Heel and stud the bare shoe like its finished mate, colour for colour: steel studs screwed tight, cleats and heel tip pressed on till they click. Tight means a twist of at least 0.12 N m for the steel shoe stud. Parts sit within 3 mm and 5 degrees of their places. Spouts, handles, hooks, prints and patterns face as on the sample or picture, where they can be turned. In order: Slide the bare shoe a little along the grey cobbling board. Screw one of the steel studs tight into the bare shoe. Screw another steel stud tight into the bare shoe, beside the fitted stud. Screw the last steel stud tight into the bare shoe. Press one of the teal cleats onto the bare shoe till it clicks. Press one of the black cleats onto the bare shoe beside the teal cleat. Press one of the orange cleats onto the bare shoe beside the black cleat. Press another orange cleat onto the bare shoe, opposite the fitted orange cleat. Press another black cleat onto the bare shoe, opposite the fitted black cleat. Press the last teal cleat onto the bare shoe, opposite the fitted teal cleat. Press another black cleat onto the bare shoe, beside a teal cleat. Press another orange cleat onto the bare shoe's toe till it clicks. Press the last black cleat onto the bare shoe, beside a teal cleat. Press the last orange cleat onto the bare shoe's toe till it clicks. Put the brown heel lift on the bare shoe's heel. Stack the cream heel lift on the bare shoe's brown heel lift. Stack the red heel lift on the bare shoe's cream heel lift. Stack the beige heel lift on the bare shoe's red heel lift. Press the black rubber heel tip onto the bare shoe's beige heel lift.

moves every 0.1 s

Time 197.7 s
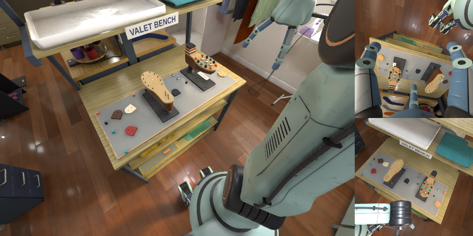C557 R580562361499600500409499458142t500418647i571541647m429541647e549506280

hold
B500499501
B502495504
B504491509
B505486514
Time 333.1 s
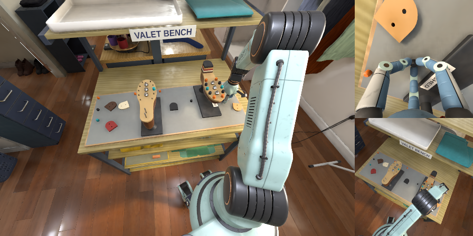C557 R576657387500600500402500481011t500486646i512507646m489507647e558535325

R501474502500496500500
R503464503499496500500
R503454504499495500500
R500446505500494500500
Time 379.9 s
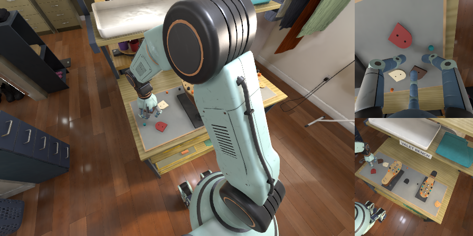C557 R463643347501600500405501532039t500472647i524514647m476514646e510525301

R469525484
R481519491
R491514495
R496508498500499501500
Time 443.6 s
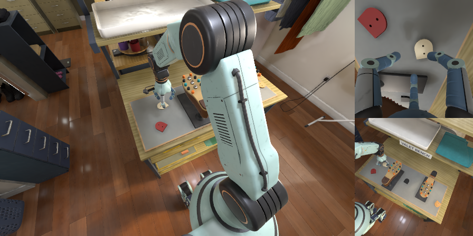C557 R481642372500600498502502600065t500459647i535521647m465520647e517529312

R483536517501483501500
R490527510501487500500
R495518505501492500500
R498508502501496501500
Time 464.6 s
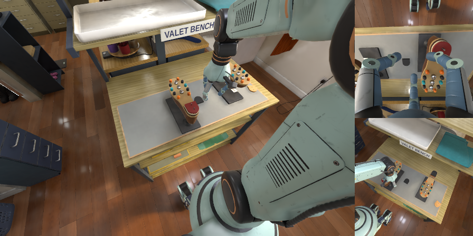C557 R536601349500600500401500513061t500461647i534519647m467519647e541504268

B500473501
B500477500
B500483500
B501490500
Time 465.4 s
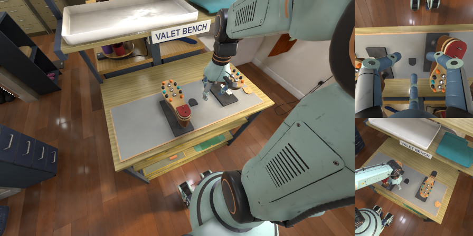C557 R536601349500600500401500513061t500461647i534519647m467519647e543504269

hold
hold
hold
R509502503500501500500
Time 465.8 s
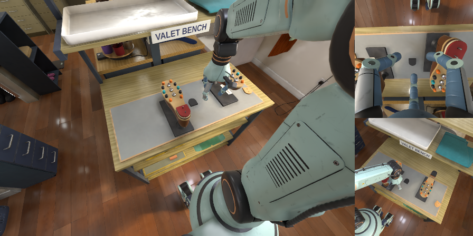C557 R537601349500600500401500513061t500461647i534519647m467519647e543504269

R520505507
R533507510500502500500
R544507512500503500500
R551506512500503500500
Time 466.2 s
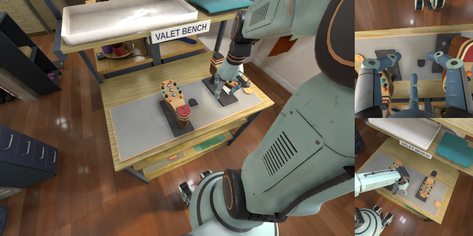C557 R552604354499600500401499517061t500461647i534519647m467519647e544505274

R555506513500503499500
R557507513500504499500
R557507514500504499500
R555509516500503499500
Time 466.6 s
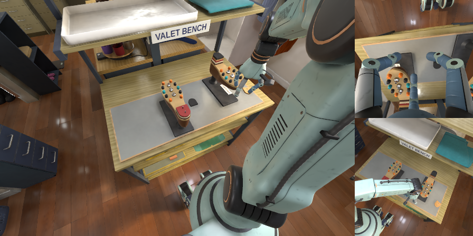C557 R577606360499600499402499522061t500461647i534519647m467519647e549507284

R555512519500503499500
R552516523501503499500
R547521526501503499500
R542525531500504499500
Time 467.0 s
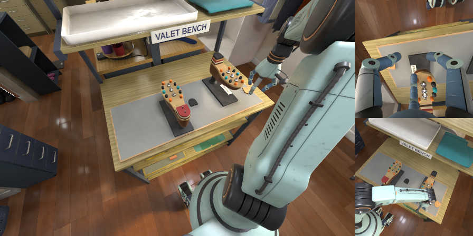C557 R599614370499600499404499526061t500461647i534519647m467519647e560514299

R537530535500504499500
R530534537501503499500
R525536539501503499500
R521538540501503499500
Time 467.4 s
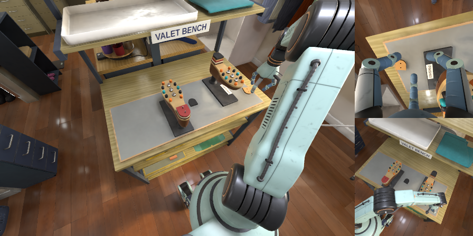C557 R612629386500600499405500531061t500461647i534519647m467519647e572529316

R518540541501504499500
R516540541501504499500
R514539541501503500500
R512536535501503500500
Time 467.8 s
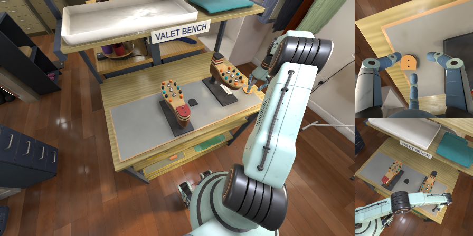C557 R619646403499600499407500536061t500461647i534519647m467519647e580550330

R510530528501503499500
R506522518501502499500
R502515510501502500500
R501508505501501500500
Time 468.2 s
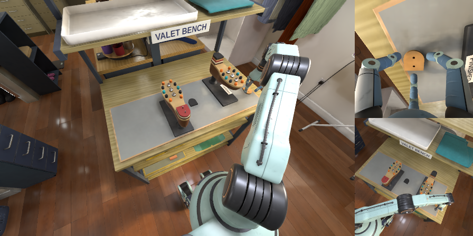C557 R621655410500600499408500539061t500461647i534519647m467519647e584566336

hold
hold
hold
hold
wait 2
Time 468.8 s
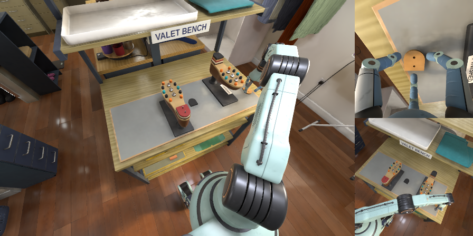C557 R622655410500600500408500539061t500461647i534519647m467519647e584566336

R499503501500499500500
R498507503
R499509503500499500500
R500508501
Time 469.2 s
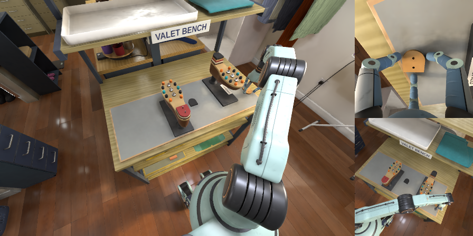C557 R621658411500600499407500538061t500461647i534519647m467519647e584568337

R500504500
hold
R500501500
hold
Rt500505500i496498500m504498500
hold
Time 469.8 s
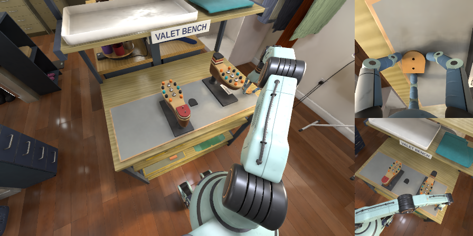C557 R621658411500600500407500538058t500464647i533519647m467519647e584569337

Rt500505500i496498500m505498500
Rt500505500i496498500m505497500
Rt500501500i495498500
Rt500502499i498499499m503498499
Rt500505498i494496498m508496498
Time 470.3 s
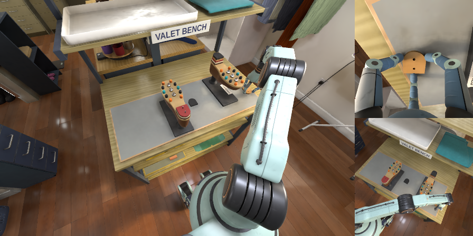C557 R621658411500600500407500538053t500467647i530518647m469518647e584569337

Rt500507498i493495497m509495497
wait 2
R499493499
R498484497500499500500
R496473494500498500500
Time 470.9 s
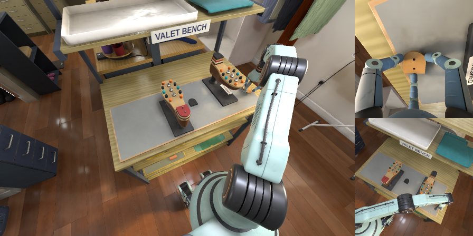C557 R621655410500600500407500537052t500467646i530517646m470517646e584566336

R494465490500498500500
R490455486500497500500
R486449481499497500500
R483447478499498500500
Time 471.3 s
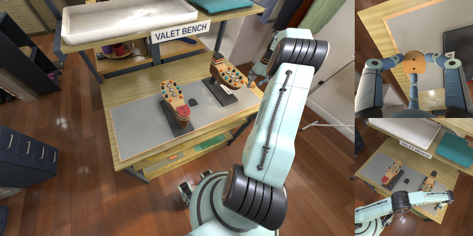C557 R617636404500600500406500534052t500467646i530517646m470517646e579549330

R480448477500497500500
R476450475
R472452473499498500500
R466459472499497501500
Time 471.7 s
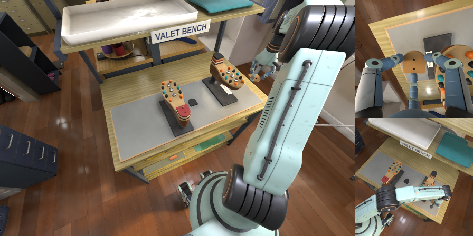C557 R606614393501600501405501530052t500467646i530517646m470517646e569530317

R461466471499497501500
R455476470499497500500
R450484469499497500500
R447491470499498501500
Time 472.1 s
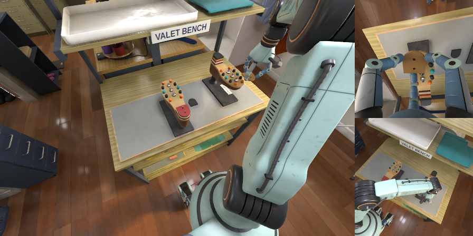C557 R587603380501600500403501526052t500467646i530517646m470517646e557516302

R446496470499498501500
R446499471499497501500
R446500471499497501500
R445501471500498501500
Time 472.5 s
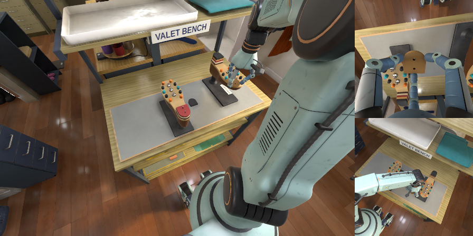C557 R564602367500600500403500522052t500467646i530517646m470517646e547508287

R446500471500498501500
R446500471499497501500
R445500470499497501500
R445500471500497501500
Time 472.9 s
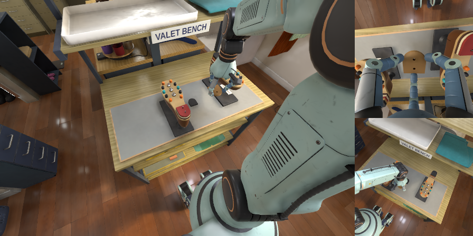C557 R540602353501600500402501519052t500467646i530517646m470517646e543505273

R445500471
R447501471499498501500
R451502473499497501500
R459504479499497501500
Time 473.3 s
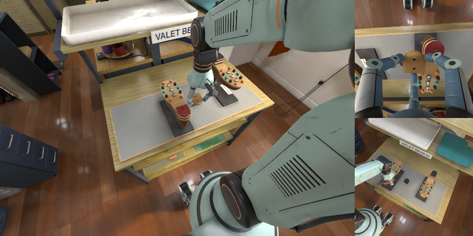C557 R518602341501600500401501515052t500467646i530517646m470517646e544503266

R467506483499498501500
R478507490500498501500
R487508495
R494505497
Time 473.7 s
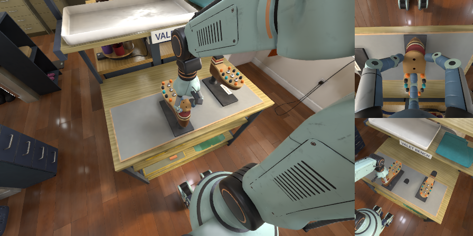C557 R508605335501600500401501512052t500467646i530517646m470517646e544504266

hold
R500500500
hold
hold
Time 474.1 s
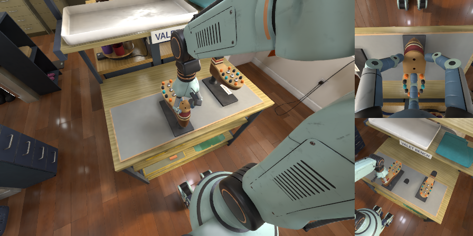C557 R508606335500600500401500512052t500467646i530517646m470517646e544504266

hold
hold
R500505500
R500510500500500499500
R500509500
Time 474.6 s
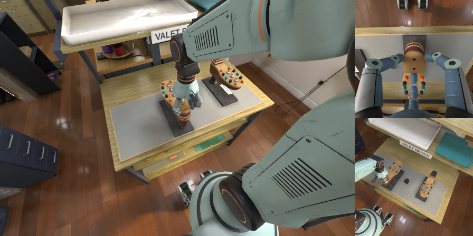C557 R508608335501600500401501512052t500467646i530517646m470517646e543504267

R500506500
R500506500
R500507500
R500506500
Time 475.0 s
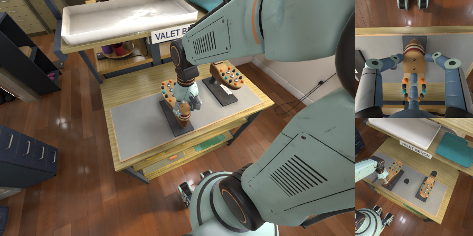C557 R508611335501600500401501512052t500467646i530517646m470517646e542504269

R500504500
R500502500
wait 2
Rt500505499i495497499m505497499
Rt500502500i498499500m502499500
Rt500499500i501501500m499501500
Rt500497500i503501500m497502500
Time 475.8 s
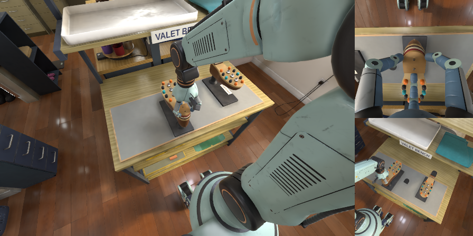C557 R508612335501600500401501512055t500466647i531518647m469518647e542504269

Rt500495500i504502500m496502500
Rt500495500m497501500
Ri501501500
hold
Ri500501500
R500499500
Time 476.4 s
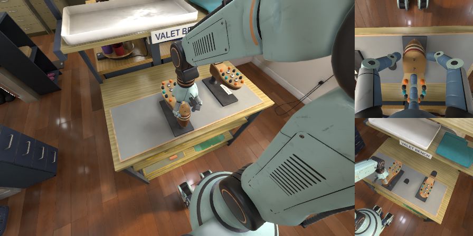C557 R508612335501600500401501512063t500461647i534519646m466519647e542504269

R500498500
R500496500
R500495500
R500496500
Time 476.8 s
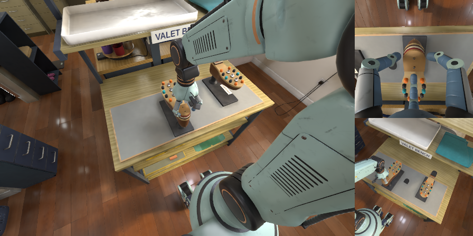C557 R508610335501600500401501512063t500461647i534520646m466519647e542504268

hold
hold
hold
R502491503500496500500t500503499i497498499m504498499
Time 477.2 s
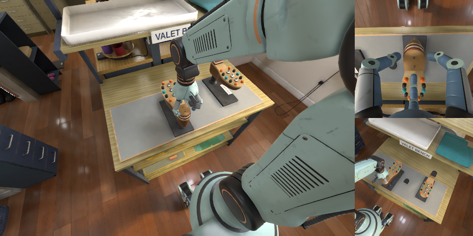C557 R508609335501600500401501511063t500461647i534520646m466519647e543504268

R505482509500492500500t500509498i490494498m510494498
R513484525500487500500t500504499i496497499m505498499
R520493540499482500500t500498501i502501501m498502501
R524508548499480499500
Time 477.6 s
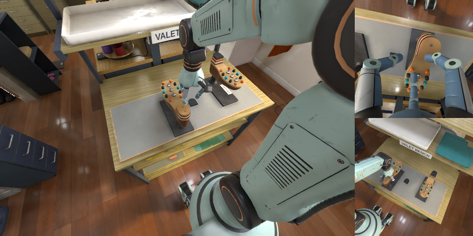C557 R514604348500600499401500489054t500464646i530517646m470518646e541505272

R524522549500480499500m496502501
R522535545500480500500
R517544539501480500500
R513550536501479500500
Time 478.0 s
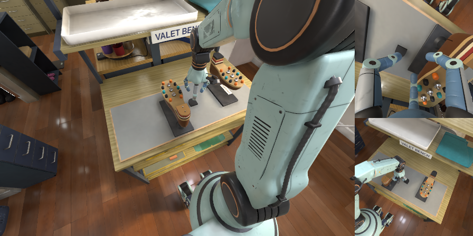C557 R523620367500600499409500459059t500462647i532519647m467519647e538511292

R509553532501480500500
R505555530501480500500
R502555529501480500500
R500549524501480500500
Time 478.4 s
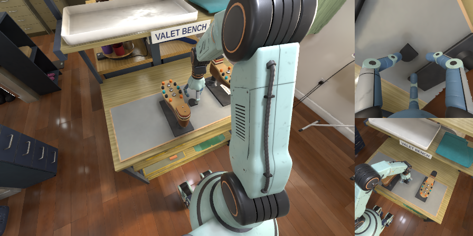C557 R525644380500600499425499434059t500462647i532519647m467519647e536524312

R499540517501481500500
R498528510501486500500
R499519505501491500500
R499510502
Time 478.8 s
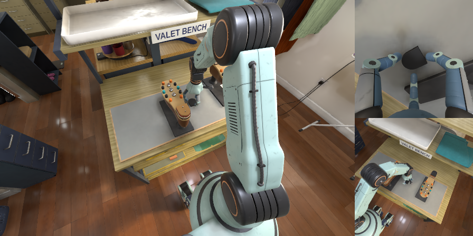C557 R525655384500600499439500421059t500462647i532519647m467519647e534532322

hold
hold
hold
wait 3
R500503500
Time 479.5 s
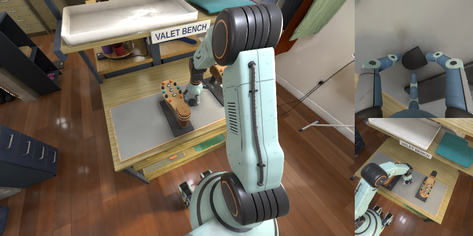C557 R524655384500600500439500421059t500462647i532519647m467519647e534532322

R500506500
R500508500
R500508500
R500505500
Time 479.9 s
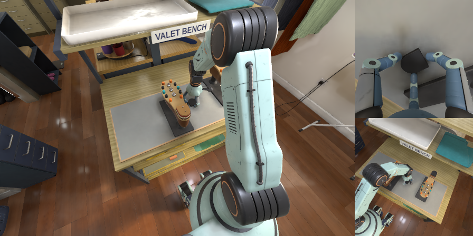C557 R524658384500600500439500421059t500462647i533519647m468519646e534534323

R500502500
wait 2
Rt500505500i496498500m504498500
R501501500
Rt500505500
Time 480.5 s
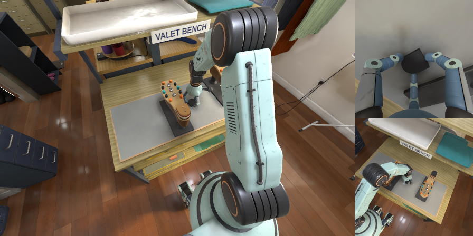C557 R524658384500600500439500421054t500466647i530517647m468519647e534534323

R500501500t500506500i496498500m504497500
Rt500501500i500499500
Rt500501500i499499500m501499500
R501501500t500505498i494497498m506497498
Rt500509497i490495497m509495497
hold
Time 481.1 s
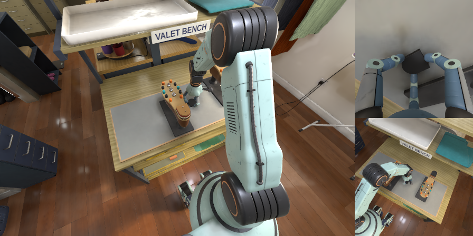C557 R524658384500600500439500421050t500469646i529517646m469518646e534534323

Rt500507498
R500500500500499500500i492494497
hold
hold
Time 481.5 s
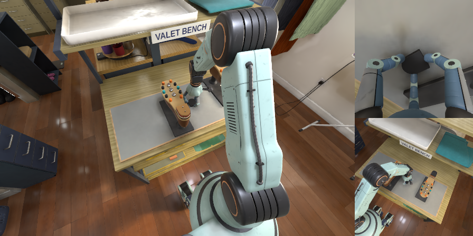C557 R524658384500600500440500420050t500469646i528517646m470518646e534534323

R500495499500508500500
R500490498500517500500
R501483496500526500500
R501478493500534500500
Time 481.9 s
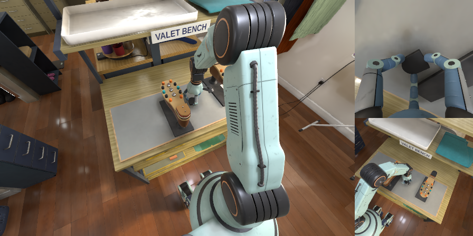C557 R525653383500600500418500442050t500469646i528517646m470518646e534531321

R502471488500538500500
R502467483500538500500
R503466480500538500500
R503466479500538500500
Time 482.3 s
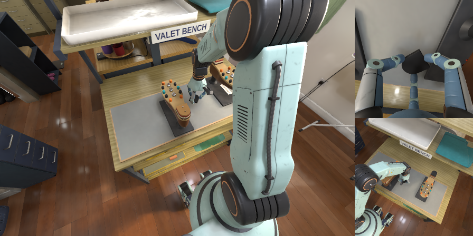C557 R526638375500600500400500497050t500469646i528517646m470518646e536522310

R503466478499538500500
R501466478499538500500
R499467478500538500500
R497468478500538500500
